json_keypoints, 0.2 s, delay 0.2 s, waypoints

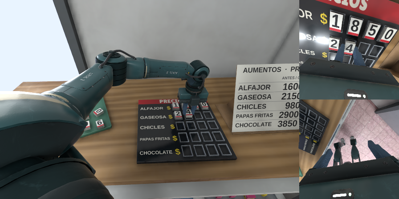R 396 -129 273, 0 0 -100, 0 -100 0, 110. L 564 219 44, 1 -1 -100, 67 -74 1, 27. Base. Head 40 40. Camera 94 55 508, 59 49 -64, 64 -77 0
{"right": {"points": [396.3, -129.0, 393.4, 396.3, -63.9, 273.5, 396.1, -193.9, 273.3]}, "left": {"points": [562.4, 220.1, 164.0, 579.6, 202.1, 44.3, 548.1, 236.7, 43.7]}, "base": [0.0, 0.0, 0.000], "head": [0.699, 0.700]}

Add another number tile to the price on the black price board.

{"right": {"points": [396.3, -129.1, 393.4, 396.3, -63.9, 273.5, 396.1, -193.9, 273.3]}, "left": {"points": [563.0, 219.2, 156.0, 571.2, 211.1, 36.1, 557.7, 226.1, 35.9]}, "base": [-0.3, 0.2, 0.001]}
